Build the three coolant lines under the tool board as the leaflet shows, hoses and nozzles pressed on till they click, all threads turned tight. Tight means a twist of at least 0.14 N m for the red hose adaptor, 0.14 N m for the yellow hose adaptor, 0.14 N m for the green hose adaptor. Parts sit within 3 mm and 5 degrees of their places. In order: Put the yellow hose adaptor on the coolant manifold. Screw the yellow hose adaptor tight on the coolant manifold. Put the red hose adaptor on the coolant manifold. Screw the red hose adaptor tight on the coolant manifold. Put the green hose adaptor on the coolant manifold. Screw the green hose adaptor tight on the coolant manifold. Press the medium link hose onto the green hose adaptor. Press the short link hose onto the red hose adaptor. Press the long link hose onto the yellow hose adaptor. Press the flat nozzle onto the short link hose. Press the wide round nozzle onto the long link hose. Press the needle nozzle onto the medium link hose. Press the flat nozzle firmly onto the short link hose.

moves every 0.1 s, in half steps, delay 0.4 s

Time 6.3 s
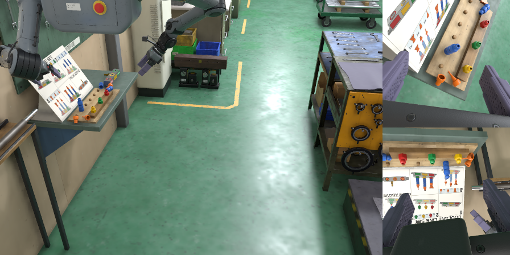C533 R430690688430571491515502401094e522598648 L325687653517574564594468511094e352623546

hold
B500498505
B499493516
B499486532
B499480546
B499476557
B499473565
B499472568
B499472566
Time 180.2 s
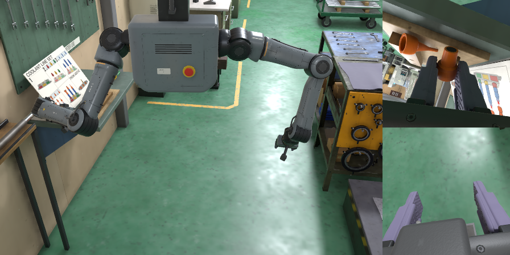C533 R613767622508574567598505481070e626647593 L346737654518558579402517509026e390688553

hold
hold
L503494512504506507500
L505486530506512517500
L509476553511520530500
L512468575518528541500
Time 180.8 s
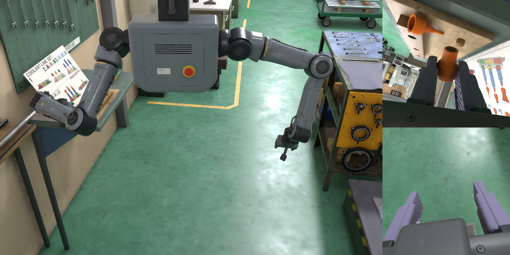C533 R613767622508574567598505481070e626647593 L346731654518558579402517509026e390686551

L517462595523534552500e478518538
L518458609525538562500e473518548
L520458615526538566500e468514553
L520458615527536568500
L519462613527536570500
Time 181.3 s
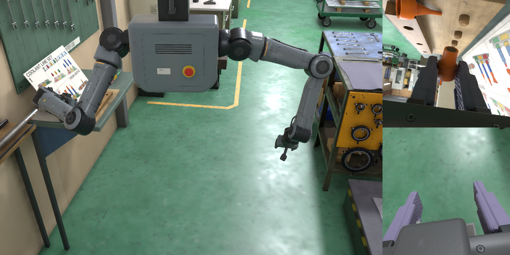C533 R613767622508574567598505481070e626647593 L348726665518555582403494525026e387687555

L519466613528534571500
L520468617528532571500
L520472617528530571500
L520474617528528573500
L520476617527526576500
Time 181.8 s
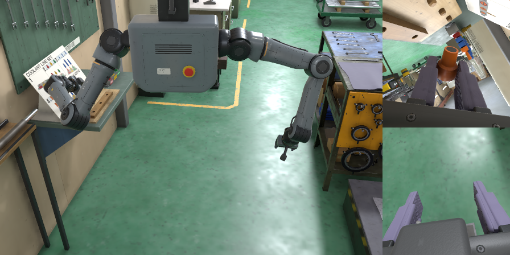C533 R613767622508574567598505481070e626647593 L354715696518544588442433546026e377690571

L520480617527524578500e477492590
L520482617527524578500e484490595
L521486618527522578500
L519490619528518580500
L518492617528516580500
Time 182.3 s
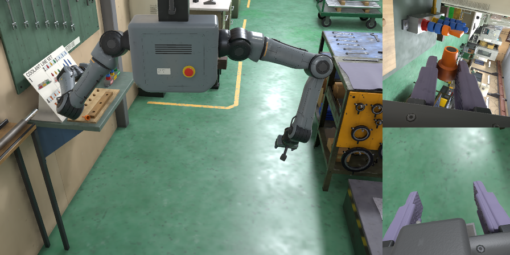C533 R613767622508574566598505481070e626647593 L360707729517532593515406530026e366689592

L520494617528514580500
L519502611526512574500
L518510601523510569500
L515516577517506553500
L511520553511504536500
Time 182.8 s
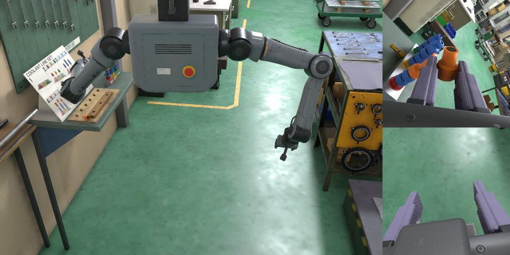C533 R613767622508574567598505481070e626647593 L365703763517520597581441498026e364684620

L506522525505502519500
L502516508501500506500
hold
hold
hold
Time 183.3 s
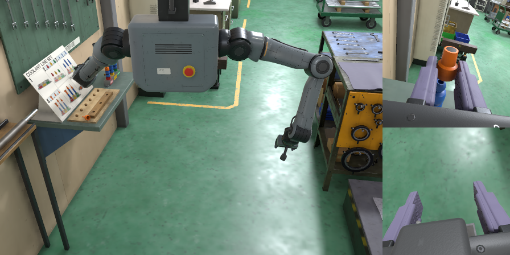C533 R613767622508574567598505481070e626647593 L369706787517510598599496484026e372678646

L500504500
L500508500
L499512502
L499516502
L500522500
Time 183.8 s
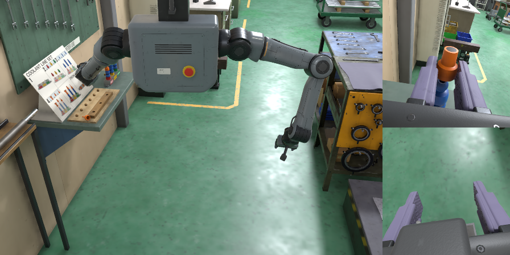C533 R613767622508574567598505481070e626647593 L370708788516510598599499484026e374677648

L501528498500500500500
L501528498
L503528497
hold
hold
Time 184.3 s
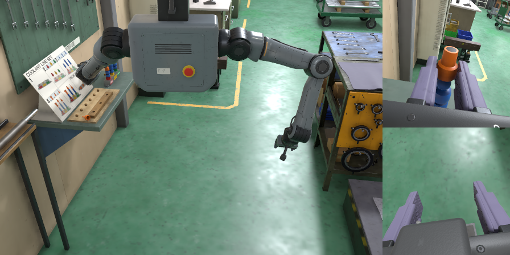C533 R612767622508574567598506481070e626647593 L369709789516512598599499484026e374677649

L505522495
L505516497
L505506497
L505500497
L504494499
L504492499
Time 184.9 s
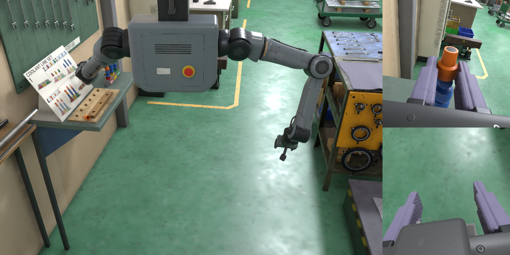C533 R612768622508574567598506481070e626647593 L369709789516513598599499484026e374677649

L502492500
hold
hold
hold
L500504500
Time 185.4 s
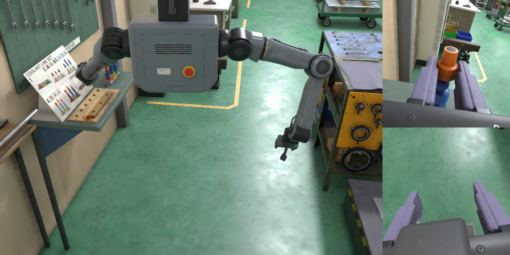C533 R613767622508574567598505481070e626647593 L370708788516511598599499484026e374677648

L500508500
L500512500
L500516500500500502500
L500522498
L500526498
L501528498
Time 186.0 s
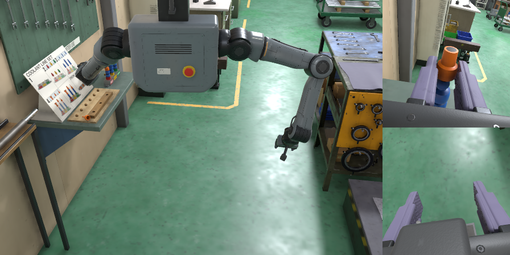C533 R613767622508574567598505481070e626647593 L369709788516510598599499484026e374677648

L503528497
L503528497
hold
hold
hold
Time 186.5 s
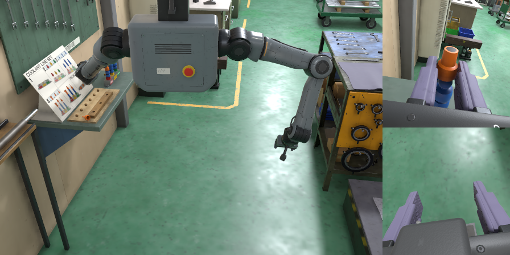C533 R612767622508574567598506481070e626647593 L369709788516513598599499484026e374677649

L507520496
L507514496
L506506499
L506498499
L504494501e508508500
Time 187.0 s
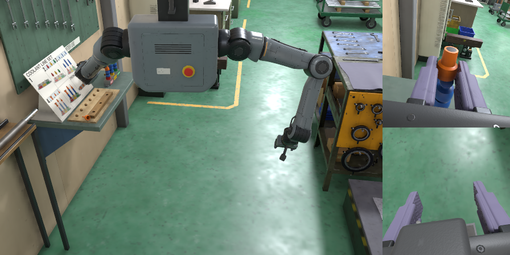C533 R612768622508574567598506481070e626647594 L368710788516514598599500484026e373676649

L502492501
L502494501
hold
hold
L500498500
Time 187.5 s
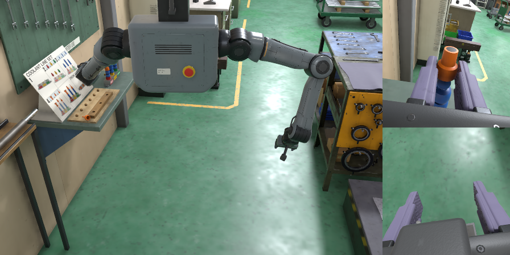C533 R613767622508574566598506481070e626647593 L369709788516511598599499484026e374678648

hold
hold
L498506500
L498512500
L500518500
L501524498
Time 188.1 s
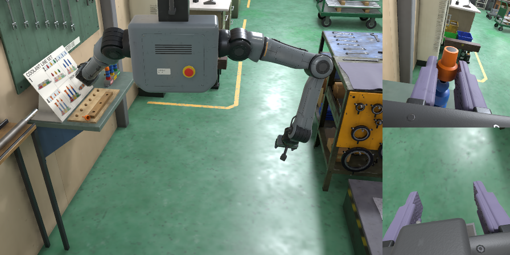C533 R613767622508574567598505481070e626647593 L369708788516510598599499484026e374678648

L501528498
L503528497502500500500
L503528497
hold
hold
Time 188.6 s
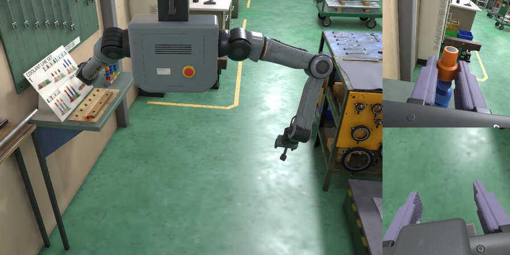C533 R612767622508574567598506481070e626647593 L369709788516512598599499484026e374677649

hold
L505518497
L505512497
L505504497
L506498499
L504492499
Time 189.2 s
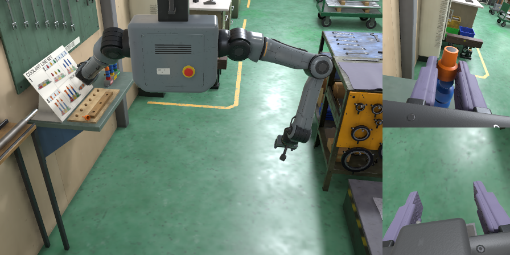C533 R612767622508574567598506481070e626647593 L368710788515514598599499485026e374677649

L502490500
L500492500
hold
hold
hold
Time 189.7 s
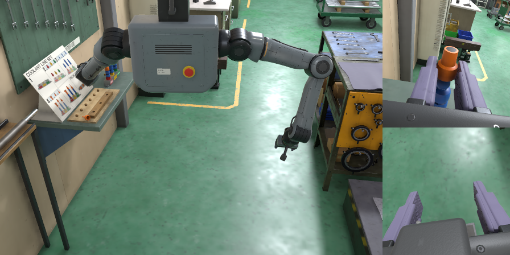C533 R613767622508574567598505481070e626647593 L369708788516511598599499484026e374678648

L500496502
L500488502
L500474502
L500460502
L499452502
L498450500
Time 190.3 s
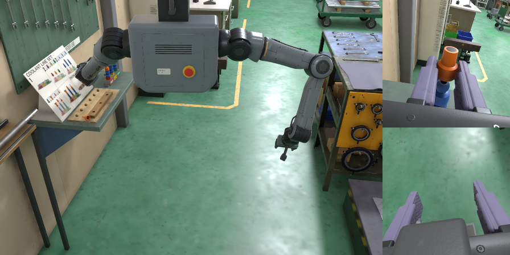C533 R613767622508574567598505481070e626647593 L369707788516511598599499484026e373678648

L500460500
L500472500
hold
L500496500
hold
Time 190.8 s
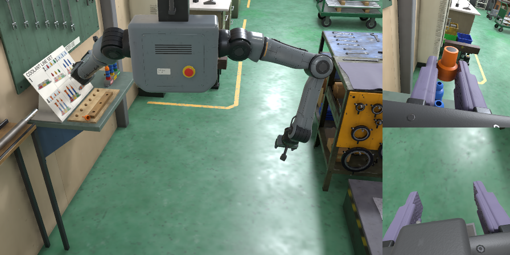C533 R613767622508574567598506481070e626647593 L369695789516511598599499484026e369675646

hold
B500500499
B500499489
B499497474
B498496463
B498496466
B499497480
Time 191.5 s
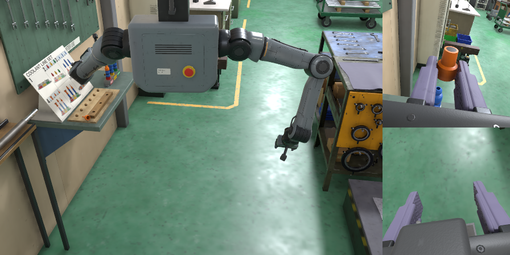C533 R613767622509574567598505481070e626647593 L369692789516511598599499484026e368674645

hold
hold
hold
hold
hold
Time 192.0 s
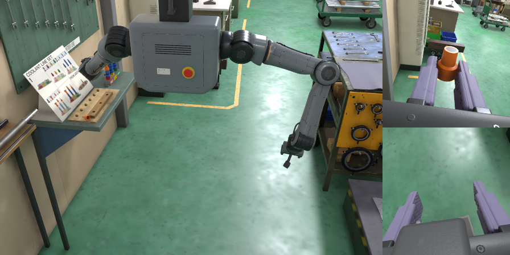C533 R618767606516574565596505471070e627647577 L393693798526511596597499474026e376674656

hold
hold
L499500496495496495500
L498502492485488489500
L497508488473480484500
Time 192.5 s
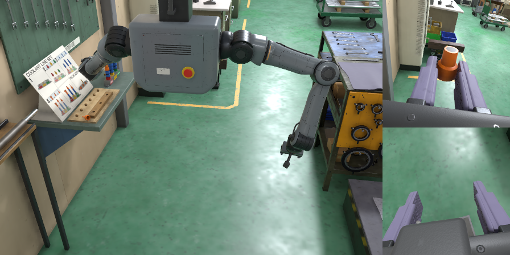C533 R617767607515574565596505471070e627647578 L392693798526511596597499474026e376674656

L494512483464472478500
L491512480455462474500
L488516476447456476500
L484518475447452486500
L477518475450450496500
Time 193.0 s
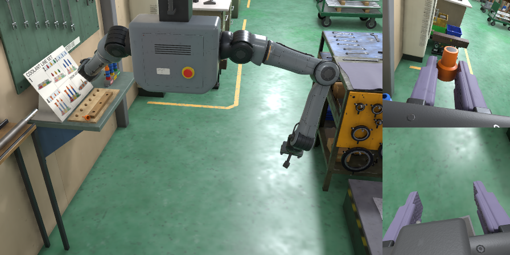C533 R617767607515574565596505471070e627647578 L392693797519520596598489483026e375675654

L472518476459446508500
L469518481470446522500
L466516486483446533500
L462512489497448540500
L457510494512456542500e512464532
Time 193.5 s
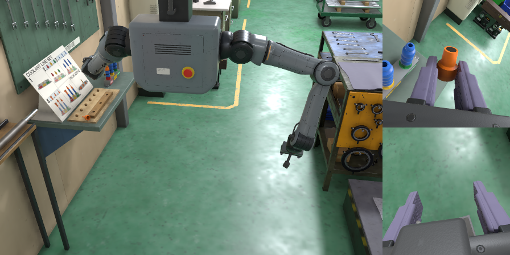C533 R617767607515574565596505471070e627647578 L387698790487561578591476533026e380674660

L456510498525466543500e522472530
L461512499533474543500e534478531
L462512503537482542500e549488531
L467514508533490535500
L477514508525496525500
